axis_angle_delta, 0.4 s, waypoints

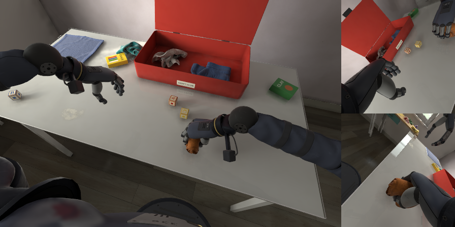R 385 -1 40, 0 1 -100, 4 100 1, 12, tips 16 38 123, 21 65 125, 4 65 124, -13 63 122, -27 63 109. L 430 313 168, 0 0 -100, -84 54 0, 44, tips 15 -17 124, 21 -77 125, 4 -76 125, -13 -77 121, -28 -79 109. Base. Head 15 55. Camera 120 19 600, 55 15 -82, 26 -97 0

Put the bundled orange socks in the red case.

right position: 1.1 -1.1 4.7; rotation: 0.21 -0.10 -0.97 10.6; gripper: 0.0; thumb: 0.1 1.6 -0.6; index: 0.0 -1.2 -0.3; middle: 0.0 -0.4 -0.1; ring: 0.0 -0.2 -0.1; little: 0.0 -0.1 0.0
left position: 0.0 0.0 0.0; gripper: 4.4; thumb: 0.0 0.0 0.0; index: 0.0 0.0 0.0; middle: 0.0 0.0 0.0; ring: 0.0 0.0 0.0; little: 0.0 0.0 0.0
